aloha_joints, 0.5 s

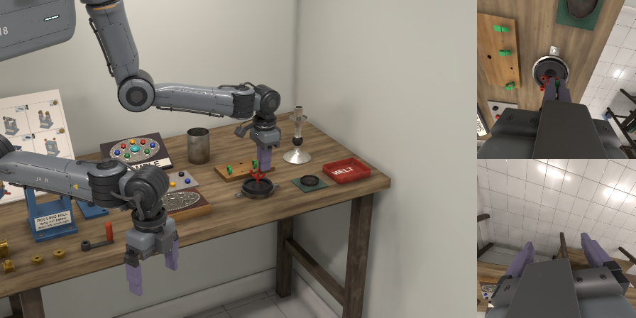R joints 16 -6 -18 77 -1 -94 20, 506 -82 166, 0 0 -100, 0 -100 0, 94. L joints 6 4 47 78 22 -85 -5, 321 566 90, 0 0 -100, 89 -45 0, 8. Torso joints 668. Base. Camera 1329 -864 1009, -54 70 -46, 79 61 -1
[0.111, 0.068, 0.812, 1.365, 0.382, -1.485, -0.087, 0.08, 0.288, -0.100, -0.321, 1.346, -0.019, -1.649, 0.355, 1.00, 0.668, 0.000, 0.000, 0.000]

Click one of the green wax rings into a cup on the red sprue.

[0.109, 0.058, 0.820, 1.338, 0.377, -1.464, -0.088, 0.00, 0.284, -0.097, -0.320, 1.352, -0.020, -1.652, 0.354, 1.00, 0.668, 0.000, 0.000, 0.000]
